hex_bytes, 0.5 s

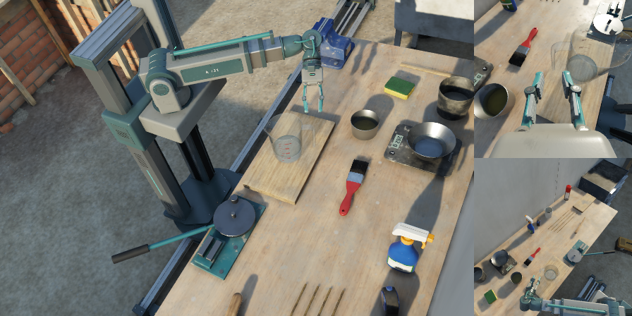R 56 1119 1037, -8 57 -81, -100 -4 7, 33. Camera 2161, -15 78 60, 98 18 0

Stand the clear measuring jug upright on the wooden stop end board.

7FA8007C3800800800A6F
